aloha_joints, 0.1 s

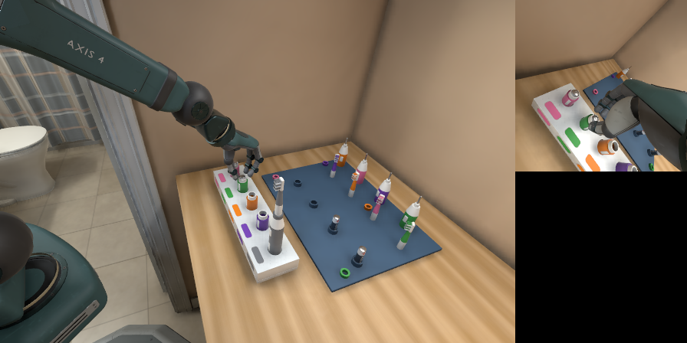R joints 26 2 127 15 -1, 481 -185 94, -2 -1 -100, 91 -41 -2, 20, tips 15 29 125, 21 64 126, 4 65 125. Torso joints 516. Base. Camera 53 -459 485, 70 38 -61, 49 -87 2
[0.446, 0.038, 2.210, 0.265, -0.023, 0.21, 0.015, 0.029, 0.125, 0.021, 0.064, 0.126, 0.004, 0.065, 0.125, 0.516, 0.000, 0.000, 0.000]

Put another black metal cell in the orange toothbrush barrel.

[0.463, 0.026, 2.180, 0.305, -0.019, 0.20, 0.015, 0.030, 0.125, 0.021, 0.065, 0.126, 0.004, 0.065, 0.125, 0.516, 0.000, 0.000, 0.000]
